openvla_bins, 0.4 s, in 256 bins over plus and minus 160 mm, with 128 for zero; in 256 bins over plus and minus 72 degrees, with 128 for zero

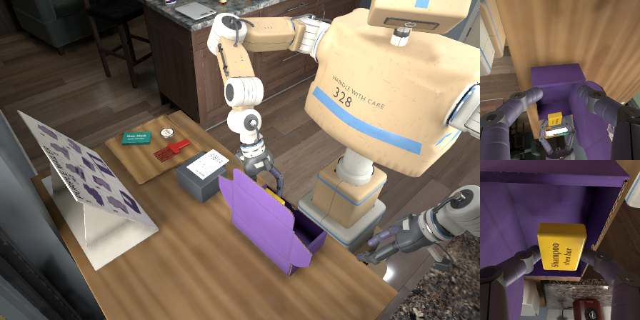R 83 108 917, 31 87 39, 74 -48 47, 40, tips 0 -28 146, 0 29 146. L 282 195 734, -47 47 75, -65 39 -65, 40, tips 0 28 146, 0 -28 147. Base. Camera 830, 1 -71 -71

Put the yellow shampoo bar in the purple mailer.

130 129 127 128 128 128 51 128 128 128 128 128 128 128 127 128 128 128 128 81 128 128 128 128 128 128 128 128 128
